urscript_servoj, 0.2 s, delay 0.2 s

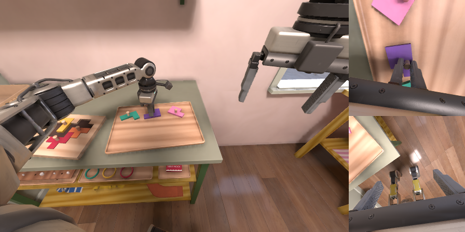R joints 119 32 -92 101 -63 98 -109, 391 -99 1093, 0 0 -100, 0 -100 0, 110. L joints 70 42 -70 77 75 -93 -46, 526 272 850, 0 0 -100, -98 -22 0, 16. Torso joints 371. Base. Camera 119 26 1251, 70 23 -68, 31 -95 0
servoj([2.0777, 0.5528, -1.6059, 1.7631, -1.1006, 1.7122, -1.9039]) # right
rq_move(0) # right
servoj([1.2215, 0.7351, -1.2223, 1.3416, 1.3006, -1.6146, -0.7980]) # left
rq_move(219) # left
set_torso([0.371])
set_base([0.000, 0.000, 0.0000])

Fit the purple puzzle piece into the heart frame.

servoj([2.0779, 0.5534, -1.6057, 1.7641, -1.1004, 1.7121, -1.9036]) # right
servoj([1.2355, 0.7375, -1.2160, 1.3486, 1.3073, -1.6336, -0.7948]) # left
rq_move(232) # left
